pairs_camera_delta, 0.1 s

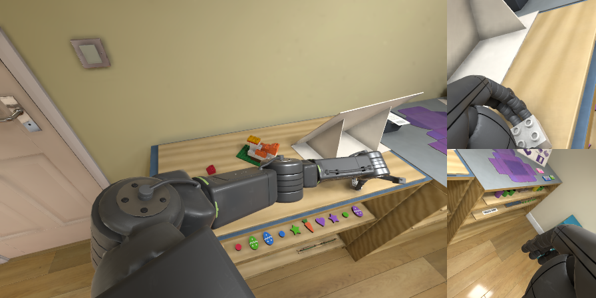R 569 247 74, 1 74 67, 82 -39 42, 81, tips 13 -10 103, 18 89 104, 3 90 105, -11 90 102, -24 88 86. L 500 129 660, 18 79 59, -44 60 -67, 29, tips 13 -17 105, 20 -59 105, 5 -58 105, -8 -34 55, -18 -33 50. Base. Head 55 42. Camera 571, 0 -74 -67

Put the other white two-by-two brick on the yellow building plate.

R: rotation rx=+0.0 ry=+0.1 rz=-0.1 | L: grip=-18 thumb thumb_x=+3 thumb_y=-30 thumb_z=-11 index index_x=-2 index_y=+15 index_z=-5 middle middle_x=+0 middle_y=+14 middle_z=-6 ring ring_x=+0 ring_y=+0 ring_z=-3 little little_x=+1 little_y=+0 little_z=-2 | base forward=+0 left=+0 turn_left=+0.0
